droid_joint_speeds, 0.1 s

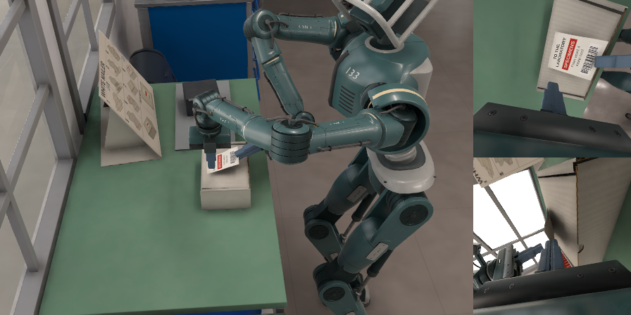R joints 107 -9 -135 123 -163 91 59, 426 49 961, 91 28 -30, -32 1 -95, 0. L joints 105 29 -108 88 105 -77 -35, 507 115 988, 1 -6 -100, -100 1 -2, 0. Torso joints 401. Base. Camera 462 1377 2044, -2 -77 -64, -100 5 -3

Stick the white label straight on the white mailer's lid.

[-0.07, -0.18, -0.14, -0.11, 0.01, 0.03, 0.16, 1.00, -0.10, -0.54, -0.05, -0.32, -0.05, -0.02, 0.25, 1.00, 0.005, 0.000, 0.000, 0.00]
